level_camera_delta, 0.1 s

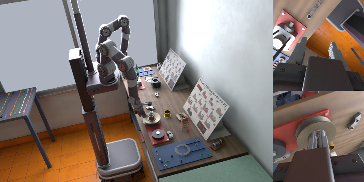R -64 1091 1381, 24 92 32, -21 -27 94, 7. L -198 968 1834, 1 100 0, -74 1 -67, 57. Base. Camera 1188, -6 53 85, 99 11 0

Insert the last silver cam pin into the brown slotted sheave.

R500514499499500500501 L500500500500500500500 B500500500
